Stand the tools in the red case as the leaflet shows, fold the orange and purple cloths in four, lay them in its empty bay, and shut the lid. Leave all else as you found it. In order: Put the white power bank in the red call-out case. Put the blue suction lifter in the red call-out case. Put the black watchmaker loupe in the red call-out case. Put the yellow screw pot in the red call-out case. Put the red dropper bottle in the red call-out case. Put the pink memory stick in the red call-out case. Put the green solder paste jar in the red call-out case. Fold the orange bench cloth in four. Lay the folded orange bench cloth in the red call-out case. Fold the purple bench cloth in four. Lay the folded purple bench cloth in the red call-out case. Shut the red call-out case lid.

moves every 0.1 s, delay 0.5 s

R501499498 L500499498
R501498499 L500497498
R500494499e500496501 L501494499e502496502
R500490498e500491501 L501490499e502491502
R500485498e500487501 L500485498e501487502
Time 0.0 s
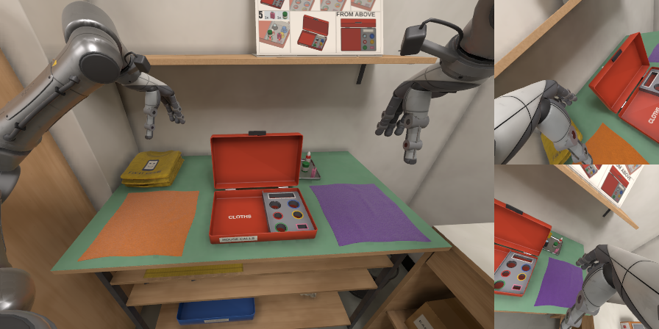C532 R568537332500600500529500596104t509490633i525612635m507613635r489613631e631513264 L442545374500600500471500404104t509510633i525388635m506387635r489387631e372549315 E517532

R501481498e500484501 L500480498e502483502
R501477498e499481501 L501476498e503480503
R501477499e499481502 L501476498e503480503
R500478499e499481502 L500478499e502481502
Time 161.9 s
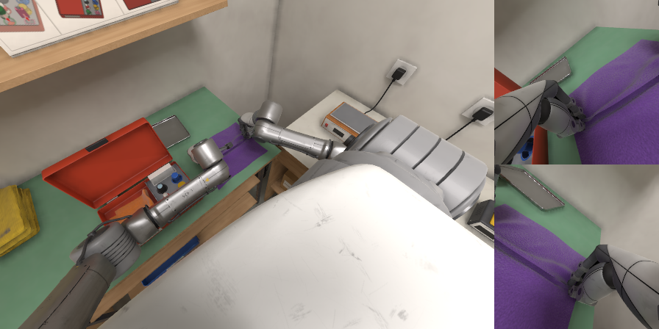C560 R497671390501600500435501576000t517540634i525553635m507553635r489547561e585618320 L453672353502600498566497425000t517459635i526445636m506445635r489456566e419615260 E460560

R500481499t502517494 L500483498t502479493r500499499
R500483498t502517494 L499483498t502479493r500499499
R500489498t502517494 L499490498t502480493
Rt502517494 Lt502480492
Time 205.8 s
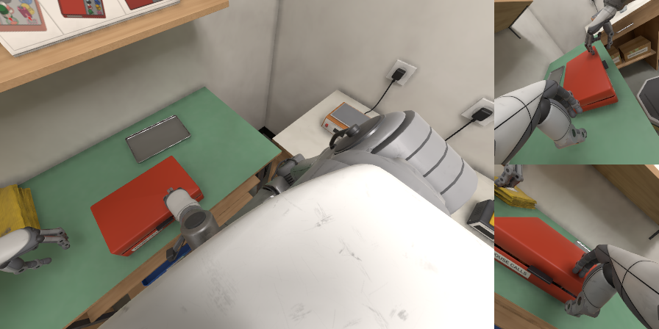C560 R443653298482597519435474572056t513515634i526587636m507587635r489543571e538632319 L367640263500600500452500412030t515473634i525426635m507426635r489457571e356537173 E460560

R501510501
R501499501500500500500m501500502
R501499501499500498500m501499502
hold
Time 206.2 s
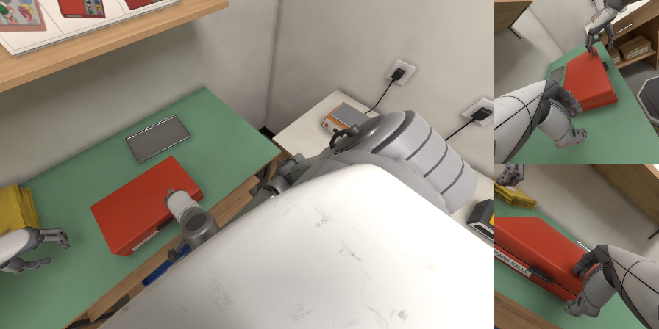C560 R443655298482596520436473572056t513515634i526587636m506587634r489543571e538632320 L366640263500600500452500412030t515473634i525426635m507426635r489457571e356537173 E460560

hold
R502501499499500500500m500501501
hold
R501499500499500499500t500498500i500501500m500502500 Lt500503500i500497500m500498500
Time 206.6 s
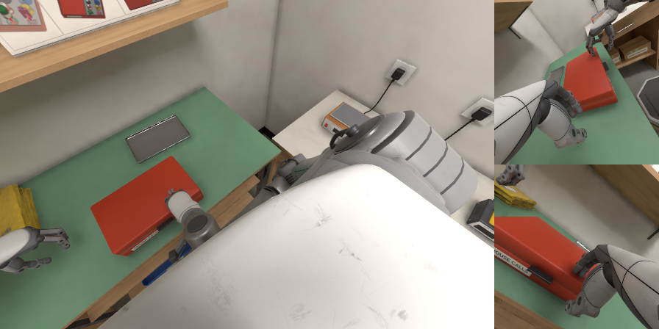C560 R443654298481596521436471571056t513515634i526587636m507587636r489543571e538632319 L366640263500600500452500412030t515473634i525426635m507426635r489457571e356537173 E460560

R501490501t499495500i500505500m500506500 Lt499506500i500494500m500494500
R502480504499499499500t499492500i500508500m499510500 Lt499509500i500491500m500491500
R507476514498496498500t498490500i500510500m500510500e502489519 Lt498510500i500490500m500489500
R512478527497492497500t498489500i500511500m500510500e514480534 Lt498511500i500489500m500489500
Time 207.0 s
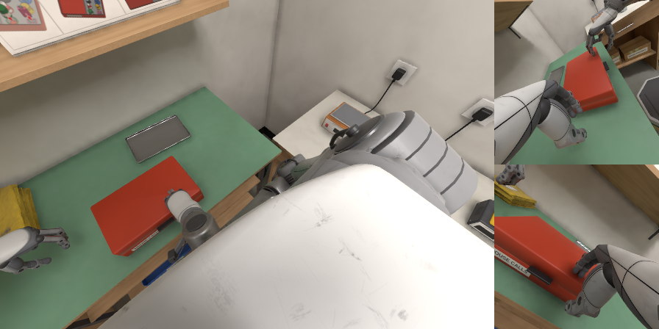C560 R443654298482596520436473572055t513515634i526587636m507587636r489543571e538632319 L367640263500600500452500412030t515473634i525426635m507426635r489457571e356537173 E460560

R515483538497490496500t498489500i500511500m500510500e526473542 Lt498511500i500489500m500489500
R517488544497489496500t498489500i500510500m500510500e533466545 Lt498511500i500489500m500489500
R518490545496488496500t498490499i500510499m500510499e538459545 Lt498511500i500489500m500489500
R517490544496487496500 Lt498511500i500489500m500489500
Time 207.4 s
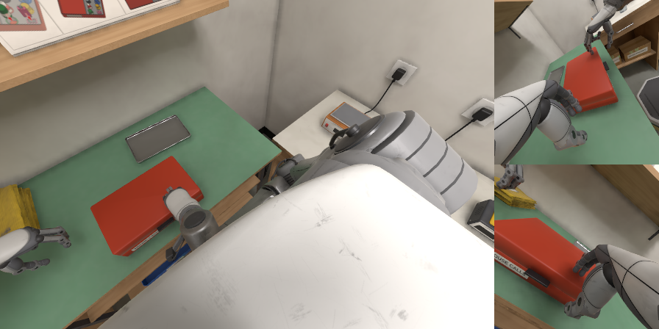C560 R444649299483597519434475571068t512509634i526593636m507595636r489543571e538630322 L367640263500600500452500412045t514479634i525419635m507419636r489457571e356537173 E460560

R516490542497488496500 Lt498511500i500489500m500489500
R515491539497489496500 Lt498511500i500493501m500489500
R513493531497492497500m500501500 Lt499508499i500493500m500492500
R509494522498495498500 Li500496499
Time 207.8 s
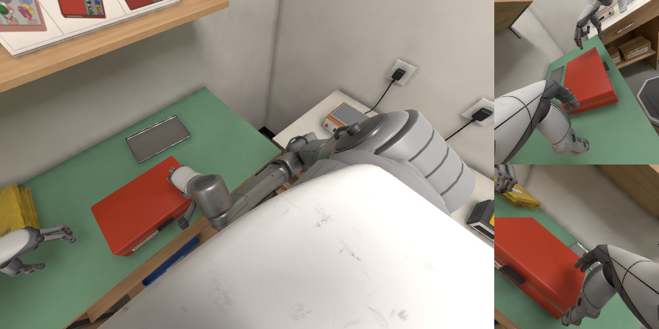C560 R450643315487598512422483561097t509494634i526607636m507607636r489543571e552616341 L367640263500600500452500412072t511493634i525405635m507404636r489457571e356537172 E460560

R505497512499497499500
hold
hold
hold
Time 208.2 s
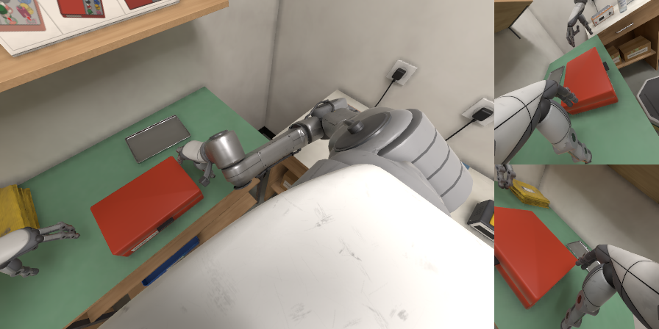C560 R456639333492600505412491547104t509490633i526612635m507612635r489543571e565597353 L367640263500600500452500412100t509507633i526391636m507390636r489457571e356537172 E460560

hold
hold
R502501499
hold
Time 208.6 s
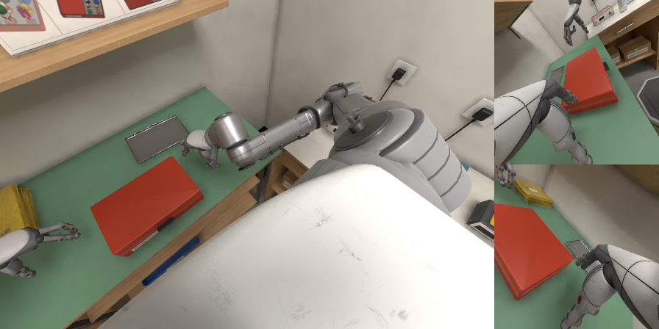C560 R458638337493600503410493543104t509490633i526612635m507613635r489543571e568593355 L367640263500600500452500412104t509510633i525393636m507388636r489457571e356537172 E460560

hold
hold
hold
hold
hold
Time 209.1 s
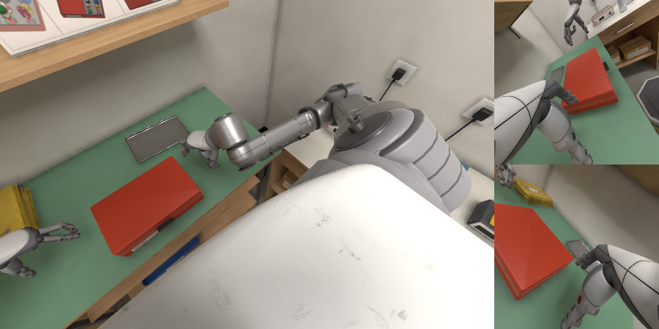C560 R458639337493600503410493544104t509490633i526612635m507613635r489543571e568593354 L367640263500600500452500412104t509510633i525393636m507388636r489457571e356537172 E460560

hold
hold
hold
hold
